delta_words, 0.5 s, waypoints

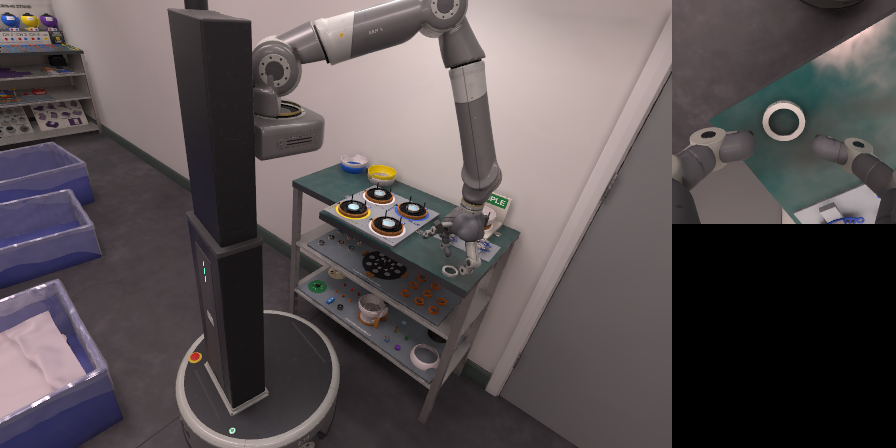R 402 635 861, 0 100 0, -27 0 96, 47, tips 0 -36 158, 30 125 157, 0 34 160, -30 124 157. Base. Camera 674, 5 53 85, 100 -9 0

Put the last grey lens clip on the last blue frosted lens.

R left 2 down 32 away 2 open 1t500501500i500500500m500500500r500500500 B500500500
